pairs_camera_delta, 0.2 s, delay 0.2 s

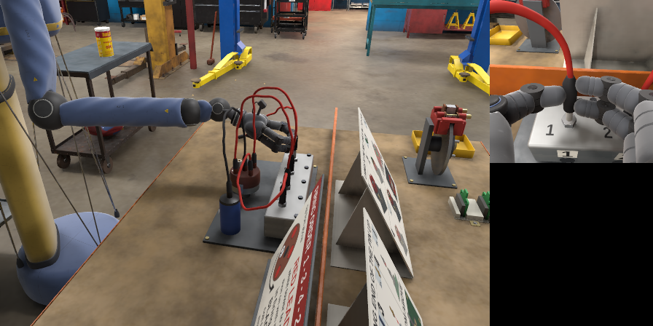R 159 -70 1251, 92 38 -2, -22 49 -84, 9, tips 0 -18 159, 15 14 159, -15 14 161. Base. Camera 686, -1 -88 -48

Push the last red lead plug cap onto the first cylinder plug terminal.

position x=+0 y=+18 z=+9 grip=-9 thumb thumb_x=+0 thumb_y=+12 thumb_z=-8 index index_x=+0 index_y=-6 index_z=-2 middle middle_x=+0 middle_y=-13 middle_z=-8 | base forward=+0 left=+0 turn_left=+0.0
